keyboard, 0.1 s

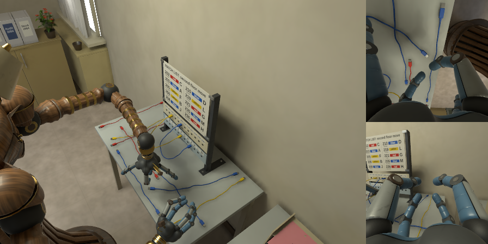R 38 1029 623, 62 -27 74, 66 68 -31, 49, tips 0 -34 179, 35 0 179, 0 34 179, -34 0 179. L -165 1139 852, -1 100 1, -9 1 -100, 21, tips 0 21 163, 146 0 158, 0 -20 163, -146 0 157. Base. Camera 2049, 1 65 76, 100 -2 0

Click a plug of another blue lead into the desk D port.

L> f20
